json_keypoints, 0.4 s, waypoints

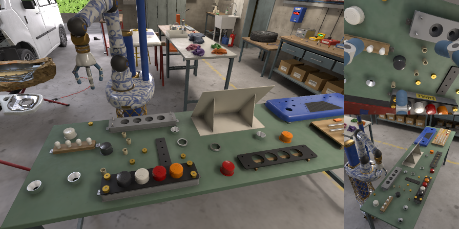R 385 -80 311, 0 0 -100, 13 99 -1, 97, tips 0 -60 147, 47 27 147, -47 27 147. Base. Camera 1251 267 700, -82 6 -57, 6 100 1
{"arm": {"points": [386.0, -79.4, 431.0, 377.6, -137.9, 311.3, 393.3, -22.1, 310.7], "thumb": [0.0, -60.2, 147.1], "index": [47.2, 27.4, 147.0], "middle": [-47.2, 27.3, 147.0]}, "base": [0.0, 0.0, 0.000]}

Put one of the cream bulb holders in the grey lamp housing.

{"arm": {"points": [452.7, -23.5, 388.8, 447.1, -65.5, 268.8, 459.0, 18.8, 268.9], "thumb": [0.0, -46.8, 147.0], "index": [30.6, 17.8, 147.1], "middle": [-31.6, 18.1, 147.1]}}
